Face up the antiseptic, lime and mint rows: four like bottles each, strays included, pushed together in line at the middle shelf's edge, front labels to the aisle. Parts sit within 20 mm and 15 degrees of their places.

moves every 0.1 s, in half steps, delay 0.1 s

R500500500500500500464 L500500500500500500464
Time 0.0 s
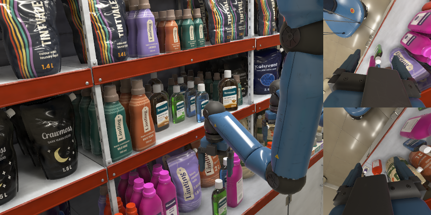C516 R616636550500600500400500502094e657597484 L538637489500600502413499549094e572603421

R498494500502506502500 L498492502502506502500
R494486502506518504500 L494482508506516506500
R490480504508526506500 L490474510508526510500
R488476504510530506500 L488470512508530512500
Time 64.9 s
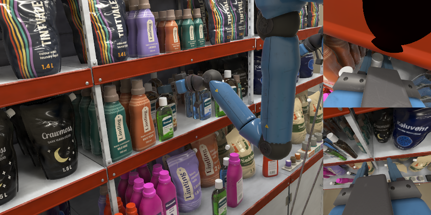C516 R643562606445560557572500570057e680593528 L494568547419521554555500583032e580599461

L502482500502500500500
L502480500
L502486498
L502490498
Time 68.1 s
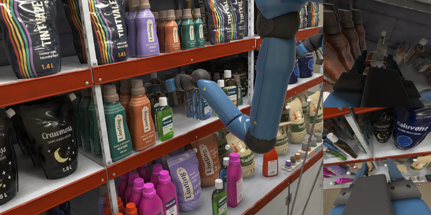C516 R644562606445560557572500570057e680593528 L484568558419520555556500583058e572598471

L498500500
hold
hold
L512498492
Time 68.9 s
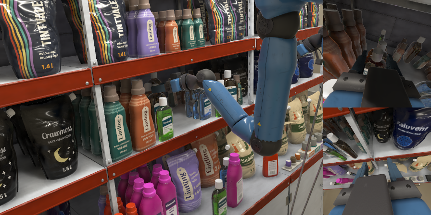C516 R643562606445560557572500570057e680593528 L490567554419520555556500583058e575599467

L543496519502504502500
L539496547502508504500
L530496567502512504500
L511496582504514502500
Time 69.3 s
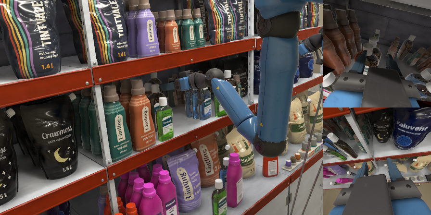C516 R644562606445560557572500570057e680593528 L499567560421518559560500580058e577599465

L493498592502514502500
L479498595502516502500
L471496595502516502500
L467496593502516502500
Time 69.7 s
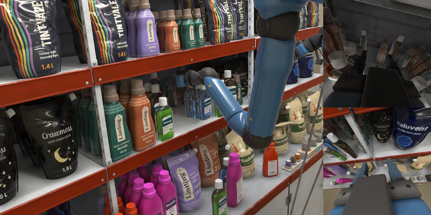C516 R644562606445560557572500570057e680593528 L497566580428516568568500573058e572598477

L467498595502518502500
L467498595502518502500
L469498593502516500500
L473500595502514500500
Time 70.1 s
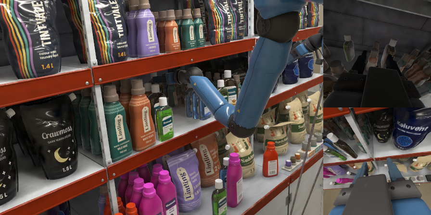C516 R643562606445560557572500570057e680593528 L490566602437513576577500564058e563592492

L483502598502510500500
L497502592500506500500
L509502584
L514502564
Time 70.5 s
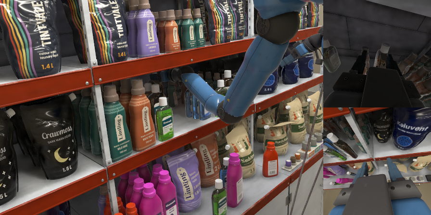C516 R643562606445560557572500570057e680593528 L488566623442513580581500559058e556584506

L511502538498500500500
L505502518
L502500506
hold
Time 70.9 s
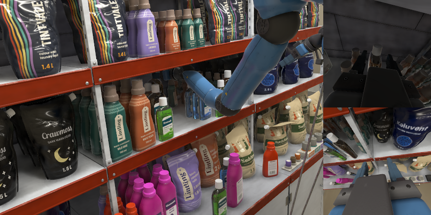C516 R644562606445560557572500570057e680593528 L490567631442514580581500559058e556579513

hold
hold
hold
L488502514500500498500
L475504529
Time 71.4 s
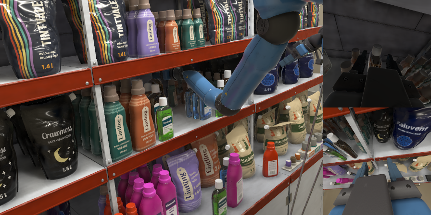C516 R643562606445560557572500570057e680593528 L490567631442514580581500559058e556579513

L465502541
L463502545500498500464
L471500537
L481500525
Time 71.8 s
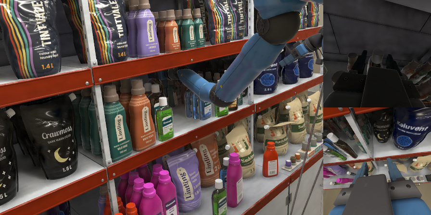C516 R643562606445560557572500570057e680593528 L483567640441514580580500559058e551570521

L492498512
hold
hold
L502500498500500500490
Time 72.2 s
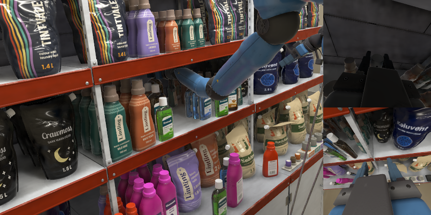C516 R644562606445560557572500570057e680593528 L480567643441514580580500560035e549566525

L500500500500500500490
L500500500500500500490
L502494498
L502490498
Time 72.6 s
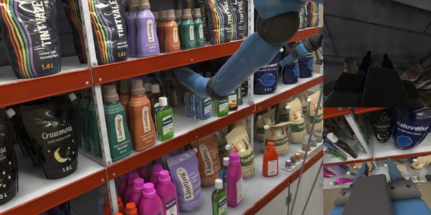C516 R643562606445560557572500570057e680593528 L480567643441514580580500560035e549566525

L500482498
L500478498
L502482498
L504486498
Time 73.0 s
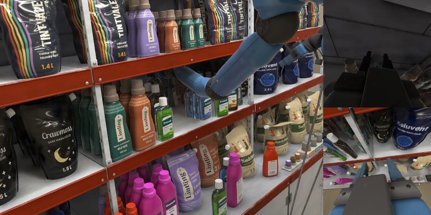C516 R643562606445560557572500570057e680593528 L480566643441514579580500560035e549566525

hold
hold
L500496498
hold
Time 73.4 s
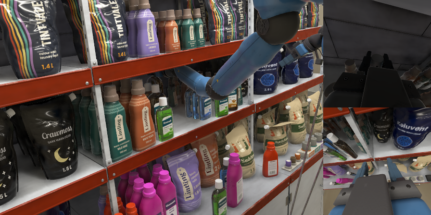C516 R643562606445560557572500570057e680593528 L481565643441514579580500560035e549565525

L504494490500502500500
L515488478500508502500
L527488461500514502500
L540490443502518500500
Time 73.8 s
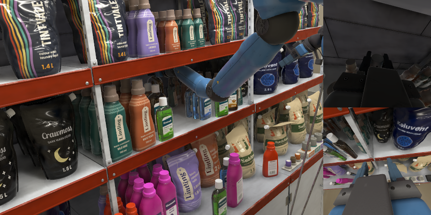C516 R643562606445560557572500570057e680593528 L482565642443515581582500557035e550568523

L548494431502522500500
L550494428502526502500
L546494425502526502500
L538496421500524500500
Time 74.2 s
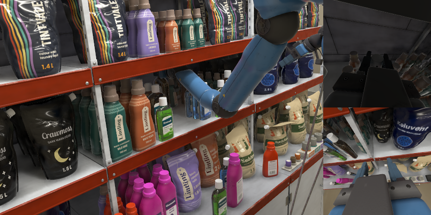C516 R643562606445560557572500570057e680593528 L491564628457514589590500543035e553581509

L531496419500522500500
L527496417502520500500
L525496415502518500500
L525498415500516500500
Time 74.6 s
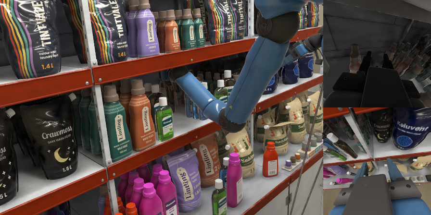C516 R643562606445560557572500570057e680593528 L499563610473514595596500527035e556589495

L527498417500516500500
L531496417502518500500
L533496415500520500500
L533498411500522500500
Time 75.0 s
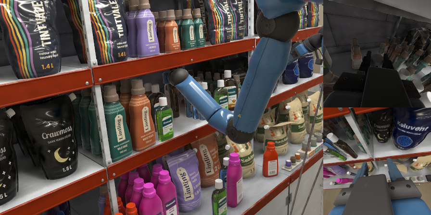C516 R643562606445560557572500570057e680593528 L504563591485514598599500515035e560595482

L533498405500526500500
L529496401500532500500
L523498405500534500500
L519500415500532500500
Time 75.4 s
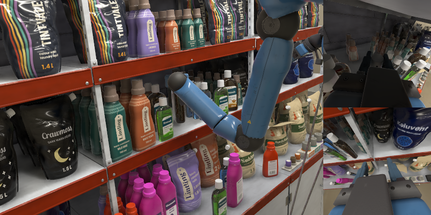C516 R643562606445560557572500570057e680593528 L511563570505514599600501495035e563597472

L514504434500526498500
L505510458500518498500
L501514478500512498500
L500518492
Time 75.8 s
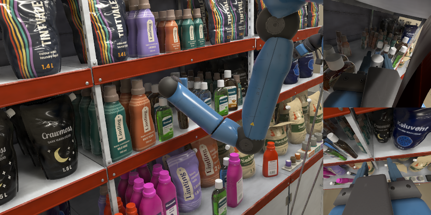C516 R643562606445560557572500570057e680593528 L514564556524514596597501476034e562597469

L502516498500500500525
L502508498500500500500
hold
hold
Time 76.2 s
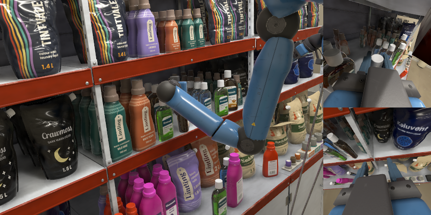C516 R644562606445560557572500570057e680593528 L515567554526514596596501474033e563597469

hold
hold
hold
hold
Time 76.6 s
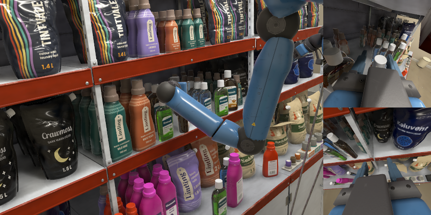C516 R643562606445560557572500570057e680593527 L514568555526514596596500473058e563597469

hold
hold
hold
hold
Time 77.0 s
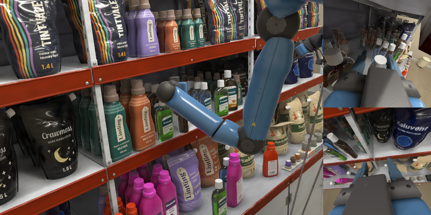C516 R644562606445560557572500570057e680593528 L515567554526514595596500473058e563597469

L498500500500490500500
L498500500500480500500
L500500498498472500500
L498498496498468500500
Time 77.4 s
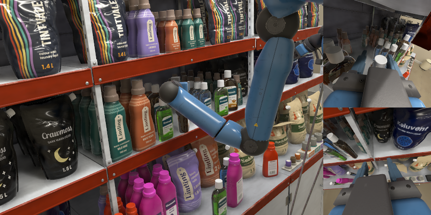C516 R643562606445560557572500570057e680593528 L514568555519514597598500481058e566598467

L498498496498466500500
L496500498498466500500
L494500498498464500500
L496500496498464500500
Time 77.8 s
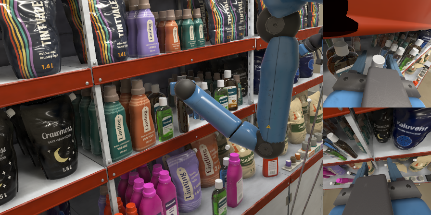C516 R644562606445560557572500570057e680593528 L513568554494516599600500506058e577599462

L498500496498466500500
L496500496498466500500
L496500494500466500500
L496500494500466500500
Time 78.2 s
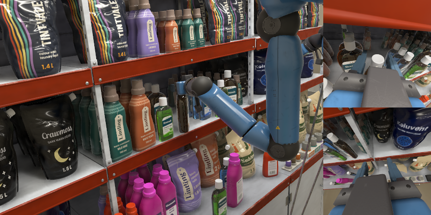C516 R644562606445560557572500570057e680593528 L512568553468518593594500533058e585599457

L496500494498466498500
L496502494498466498500
L496500494498464500500
L498500494498464500500
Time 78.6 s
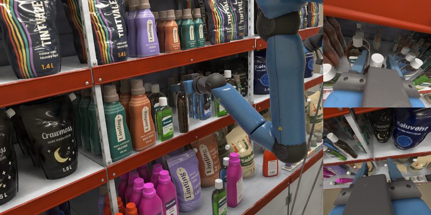C516 R644562606445560557572500570057e680593528 L512568552445519581583499556058e587599451

L496500494498466500500
L496500494498466500500
L496498494500466498500
L496498494500468498464
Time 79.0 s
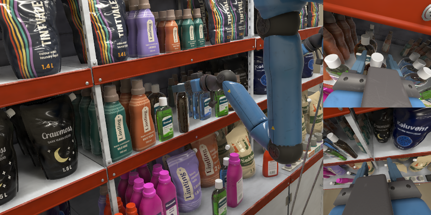C516 R644562606445560557572500570057e680593528 L511568551426520564565500576058e584599452

L498500494498474500500
L500498496500482500500
hold
L498500498
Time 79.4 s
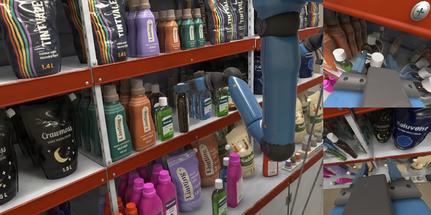C516 R643562606445560557572500570057e680593528 L511568550415520548549500587050e581599458

hold
L500500498498500500490
L500500498498500500490
L498496500500500500490
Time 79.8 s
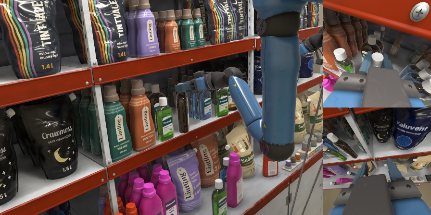C516 R644562606445560557572500570057e680593528 L511568550414521547548500588032e580599458

L500492500
L500486500
L500480498
L502484498
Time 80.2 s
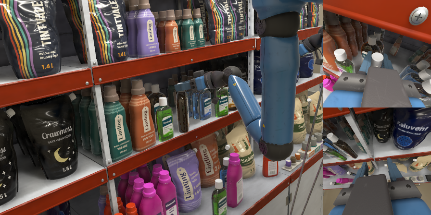C516 R643562606445560557572500570057e680593528 L511567550414521547548500588032e580599459

L504488498
hold
hold
hold
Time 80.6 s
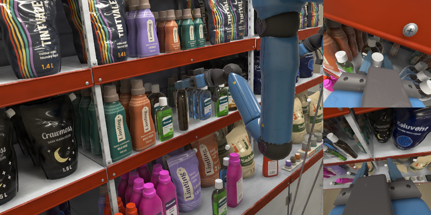C516 R643562606445560557572500570057e680593528 L511565550414521547548500588032e580599460

hold
hold
hold
hold
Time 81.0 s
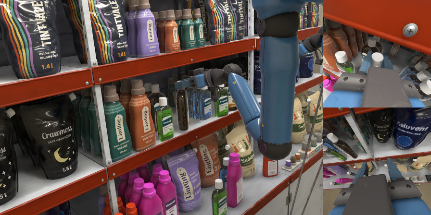C516 R643562606445560557572500570057e680593528 L511565550414521547548500588032e580599460

L500490502500510500500
L496486504500520500500
L494490506500528502500
L494494508500532502500
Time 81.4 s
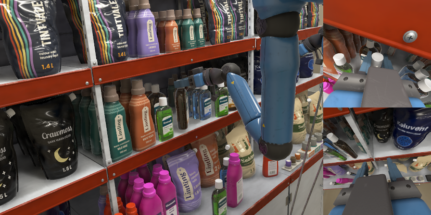C516 R643562606445560557572500570057e680593528 L510564551418521554555500584032e580599459

L494496506502534500500
L496498506502536500500
L496498506500536502500
L492498504500536500500
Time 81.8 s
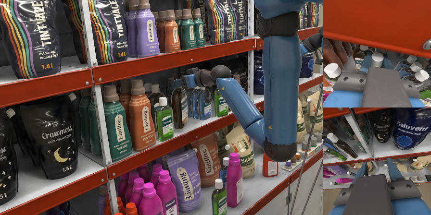C516 R643562606445560557572500570057e680593528 L509564553435521573575500566032e582599456

L484498500500536500500
L474498491500534502500
L458498485502528502500
L451500482502520500500
